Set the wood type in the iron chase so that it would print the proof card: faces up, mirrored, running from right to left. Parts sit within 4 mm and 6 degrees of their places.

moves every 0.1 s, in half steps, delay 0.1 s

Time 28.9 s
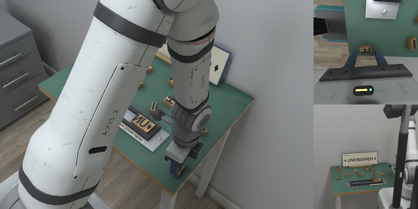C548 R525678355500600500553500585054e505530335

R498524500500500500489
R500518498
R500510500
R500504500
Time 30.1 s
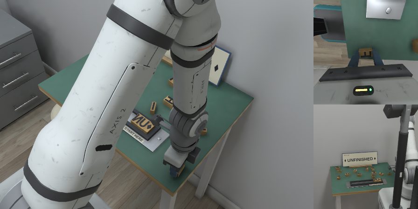C548 R525682355500600500553500585039e509534339

R498466500
R492454508
R482454520500502500500
R468466542500504500500
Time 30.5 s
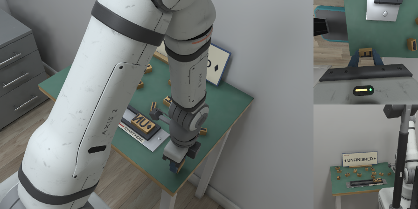C548 R524676356500600500553500585039e504530336

R454478560500506500500
R439490578500506500500
R429496589500506500500
R425500593500508502500
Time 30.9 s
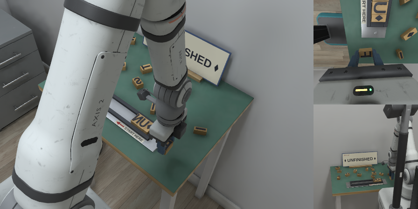C548 R514672368501600500556500583039e495527338

R423500595500508502500
R423500595502508502500
R425500593502508502500
R435502581502508502500
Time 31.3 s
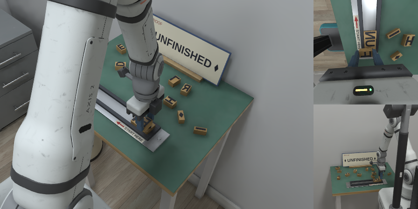C548 R499672387500600500561500580039e485529348

R447504566
R466510544500504500500
R480514526
R492520512
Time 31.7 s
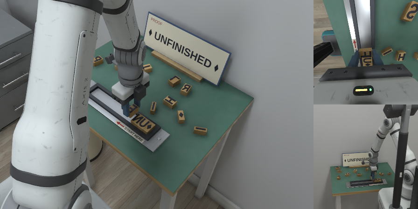C548 R489673399500600499564500577039e479533355

R498522506
R500518500
R500510500
hold
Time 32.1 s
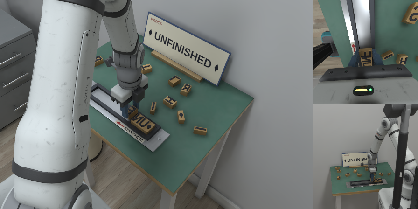C548 R489677400500600499564500577039e479536359

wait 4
R502502496
R504506494
R504510494
R502514498
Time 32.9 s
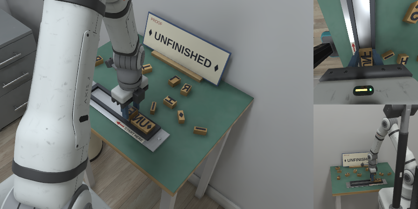C548 R489678400500600500564500577039e479536359

R500516498
R502514498
R502508498
R502504498
